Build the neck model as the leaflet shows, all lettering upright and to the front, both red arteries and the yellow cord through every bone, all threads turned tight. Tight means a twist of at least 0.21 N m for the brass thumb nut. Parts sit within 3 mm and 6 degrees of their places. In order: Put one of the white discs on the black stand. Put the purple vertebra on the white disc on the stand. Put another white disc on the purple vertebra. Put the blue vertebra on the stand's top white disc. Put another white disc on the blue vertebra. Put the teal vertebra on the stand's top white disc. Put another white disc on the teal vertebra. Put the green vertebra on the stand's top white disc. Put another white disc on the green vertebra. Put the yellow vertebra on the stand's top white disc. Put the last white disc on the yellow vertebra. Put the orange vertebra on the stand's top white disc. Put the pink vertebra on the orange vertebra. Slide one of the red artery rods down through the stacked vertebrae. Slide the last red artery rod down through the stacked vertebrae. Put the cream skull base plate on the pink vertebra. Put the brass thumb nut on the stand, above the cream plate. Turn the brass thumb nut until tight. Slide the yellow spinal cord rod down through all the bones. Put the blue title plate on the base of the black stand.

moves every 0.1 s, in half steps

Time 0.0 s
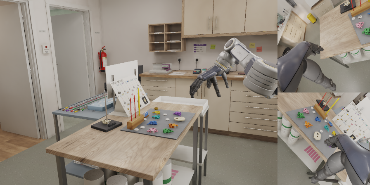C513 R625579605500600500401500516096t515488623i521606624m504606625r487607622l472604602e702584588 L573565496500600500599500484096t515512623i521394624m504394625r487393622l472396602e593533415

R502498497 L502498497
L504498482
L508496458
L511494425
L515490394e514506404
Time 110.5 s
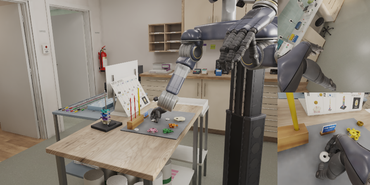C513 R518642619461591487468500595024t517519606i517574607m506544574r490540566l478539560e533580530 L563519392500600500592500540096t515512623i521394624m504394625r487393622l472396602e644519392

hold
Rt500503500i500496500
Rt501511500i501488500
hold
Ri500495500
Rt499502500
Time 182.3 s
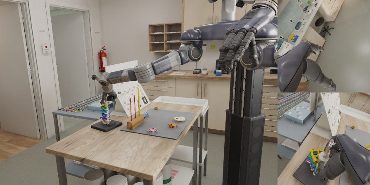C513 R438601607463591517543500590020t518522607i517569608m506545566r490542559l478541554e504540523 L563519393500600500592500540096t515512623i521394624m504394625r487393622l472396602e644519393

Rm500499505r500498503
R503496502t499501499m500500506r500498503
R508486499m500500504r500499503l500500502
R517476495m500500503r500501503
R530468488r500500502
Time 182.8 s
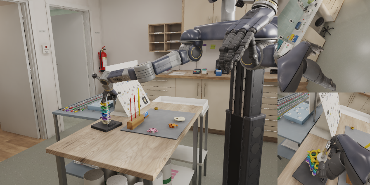C513 R439598606463591517543500590019t517523606i517570608m506544573r490540564l478541557e505539521 L563519393500600500592500540096t515512623i521394624m504394625r487393622l472396602e644519393

R542466482r500500502l500500501
R538474481r500500501e520482462
R527484488l501498502e510482477
R514492496e506492489
R504498501l501499501
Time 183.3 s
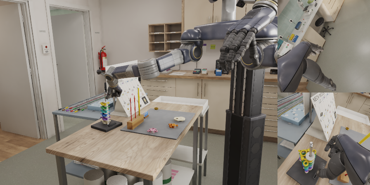C513 R447592602463591517543500590019t517523606i517570608m506544574r490540566l479539559e509535513 L563519392500600500592500540096t515512623i521394624m504394625r487393622l472396602e644519393

hold
hold
hold
hold
R503498502
hold
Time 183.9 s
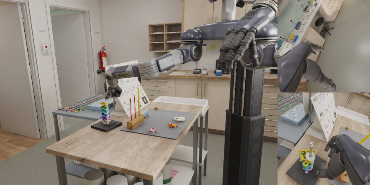C513 R447592602464591517543500590019t517523606i517570608m506544574r490540566l479539559e509535513 L563519393500600500592500540096t515512623i521394624m504394625r487393622l472396602e644519393

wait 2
Rt500500501i500501502
Rt500495508i498508510
Rt501483516i498521516
Rt501473516i499528513
Rt499472509i500522506
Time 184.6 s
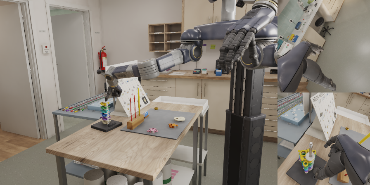C513 R447592602463591517543500590054t518502624i515597625m506544574r490540566l479539559e509535513 L563519393500600500592500540096t515512623i521394624m504394625r487393622l472396602e644519393

Rt499481501
Rt497491499i500506499
hold
hold
hold
R522486507500492500500t500508501i500492501
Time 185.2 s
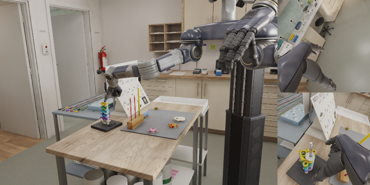C513 R448592602463591517543500590070t515488623i515604624m506544574r490540566l479539559e509535513 L563519393500600500592500540096t515512623i521394624m504394625r487393622l472396602e644519393

R546470513500480500500t500516501i500488501
R567454515499470502500t500515501i500488501e516432464
R582444519499464502500t500512500e508398473
R582448519500466500500i500493499e504382495
R572456519501470498500t500504500i500499500e500384516
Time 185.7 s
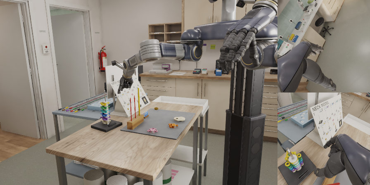C513 R467579606459591505515501599043t515507624i515587626m506544574r490540566l479539559e512513508 L563519392500600500592500540096t515512623i521394624m504394625r487393622l472396602e644519393

R568462518501472498500i500501500e501416521
R569466519501472498500i500499500e499476507
R576470517501466498500t500505500i501493500m500500499r500500499e491524505
R581470513500460500500t500509500i501489500m500500497r500500497l500500498
R593476512499456502500t500499500i500501500m500500501r499500500l500500501
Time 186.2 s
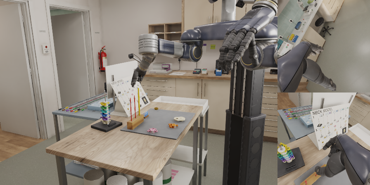C513 R488570609460591493484501599033t515514624i516581626m506544572r490540564l479539558e509507512 L563519392500600500592500540096t515512623i521394624m504394625r487393622l472396602e644519392

R607494510499450502500i500503500r500500501l500500501
R614518504500446500500t500495500m500500502e427546644
R611544495500446500500e437558677
R603568489499450502500e463580690
R593586482498456503500e493602673
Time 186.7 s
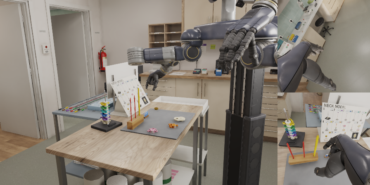C513 R517580607467591477441499581040t515509625i515585626m506544574r490540566l479539560e494522550 L563519393500600500592500540096t515512623i521394624m504394625r487393622l472396602e644519393

R585598476496460502500e517588653
R581602472497462500500e532560640
R578602472497464500500e545548630
R575602473497464500500e557544619
R574600474498464499500e565542602
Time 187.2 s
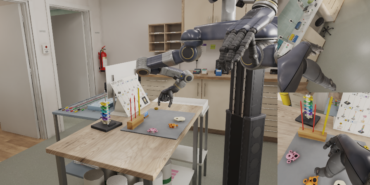C513 R538608599476591465417500556040t515509625i515585626m506544574r490540566l479539560e504540588 L563519393500600500592500540096t515512623i521394624m504394625r487393622l472396602e644519392

R570596476500466500500e566554572
R563586478500470500500e555568533
R548564482500478500500e538560507
R530538488501486498500e521538499
R514516496
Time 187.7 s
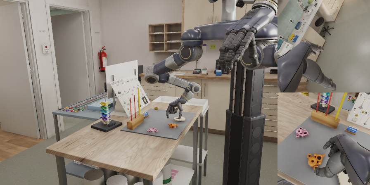C513 R551626594484591461407500537040t515509625i515585626m506544574r490540566l479539560e517555598 L563519393500600500592500540096t515512623i521394624m504394625r487393622l472396602e644519392

hold
hold
R498512493
R492526484
R490534480
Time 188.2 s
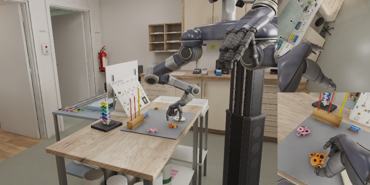C513 R550630592484591461407500538040t515509625i515585626m506544574r490540566l479539560e517556597 L563519393500600500592500540096t515512623i521394624m504394625r487393622l472396602e644519392

R491538483
R496538489e505510497
R500530497
R502516501
hold
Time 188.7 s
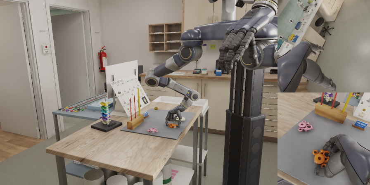C513 R549637590484591461407500537040t515509625i515585626m506544574r490540566l479539560e518559595 L563519393500600500592500540096t515512623i521394624m504394625r487393622l472396602e644519392

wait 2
Rt500509500i500493500
Rt500513500i500490500
Ri500489500
Rt500510500i500488500
Rt500499499i500498499
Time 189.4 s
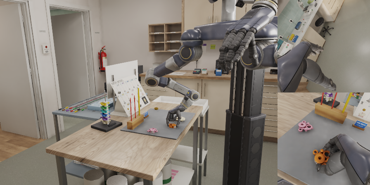C513 R549637590484591461407500538025t515520625i515576626m506544574r490540566l479539560e518559595 L563519393500600500592500540096t515512623i521394624m504394625r487393622l472396602e644519392

Rt500503499i500494499m500500499r500500499l500500499
Rt501508498i501490498m500500497r500500497l500500497
Rt501511498i501490498l501500497
R503488500t501513498i501489498m500500497r500500497
R503464500i501489498m500500497r500500497l501501498
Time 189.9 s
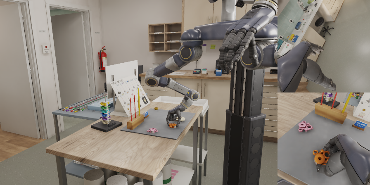C513 R549636590484591461407500538024t515519624i515574625m506544571r490540563l479539557e518558595 L563519393500600500592500540096t515512623i521394624m504394625r487393622l472396602e644519392

R489438504498498499500m500500497l501500498e476466499
R470416509497494500500m500500497r500500497l500500498e459444491
R450404512499490502500m500500497r500500497l500500498e446424481
R436400513500488500500e444390484
R429400516500486500500m500500497r500501497l500501498e450360486
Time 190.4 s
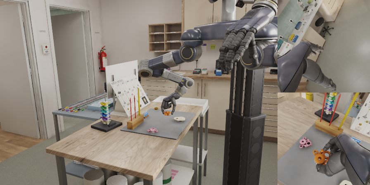C513 R541616591487591460405500533024t515520624i515574625m506544567r490540559l479540554e506540592 L563519393500600500592500540096t515512623i521394624m504394625r487393622l472396602e644519392

R428400517499486502500e456364465
R430398518499486502500e470360454
R431398517497486500500m500501498r499501499l500501499e478372437
R429398516497486500500e487394423
R428400517500486500500e490424413
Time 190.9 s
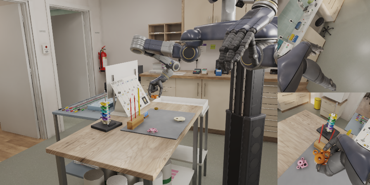C513 R519585596493590458402501518025t515520624i515574625m506545563r490541557l478541552e498504577 L563519393500600500592500540096t515512623i521394624m504394625r487393622l472396602e644519392

R422402518500486500500r500502499l500501499e494452414
R417408518499486502500e497472423
R410418521499486502500e499486440
R400432523499486502500
R392452524499488502500
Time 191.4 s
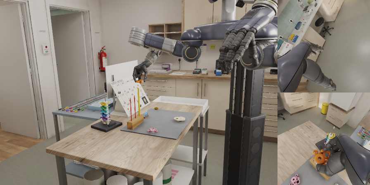C513 R495562601499590457400501505025t515520624i515574625m506545563r490543556l478542551e497496558 L563519393500600500592500540096t515512623i521394624m504394625r487393622l472396602e644519392

R385472526499490502500
R381492528500492503500e497510508
R379514527502494501500e495518519
R382530527502494501500e494528531
R387542528500496503500e492544539
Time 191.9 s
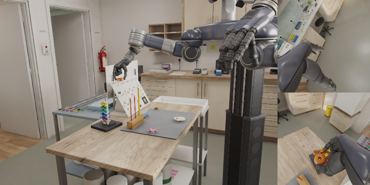C513 R465560607503591458400501496025t515520624i515574625m506545563r490543556l478542551e497499562 L563519393500600500592500540096t515512623i521394624m504394625r487393622l472396602e644519392

R391548526e491558544
R395550524499498502500
R413544520
R438532517
R466518511
